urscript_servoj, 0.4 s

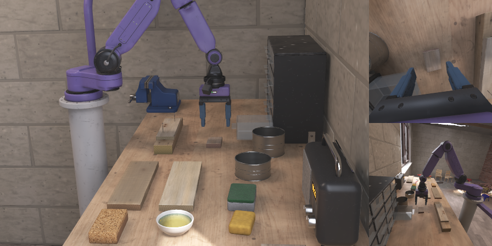R joints 32 -41 35 119 -1 26 -79, 442 -21 79, 1 -1 -100, -100 3 -1, 71. Camera 528 -1552 565, -12 95 -30, 99 11 -4
servoj([0.5639, -0.7198, 0.6069, 2.0726, -0.0142, 0.4547, -1.3711])
rq_move(64)

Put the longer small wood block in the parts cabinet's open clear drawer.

servoj([0.5635, -0.7233, 0.6869, 2.0858, 0.0004, 0.3675, -1.3715])
